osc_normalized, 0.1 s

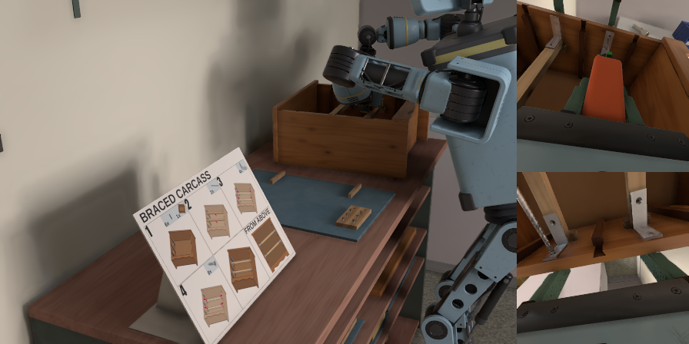R 499 -449 175, -2 -1 -100, 100 5 -2, 110. L 424 -264 175, 6 -91 -41, -100 -7 -1, 42. Base. Camera -183 1805 750, 43 -83 -36, -89 -45 -2

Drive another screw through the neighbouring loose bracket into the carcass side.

[0.000, 0.000, 0.000, 0.000, 0.000, 0.000, -1.00, 0.000, 0.000, 0.000, 0.000, 0.000, 0.000, 0.42, 0.000, 0.000, 0.000]
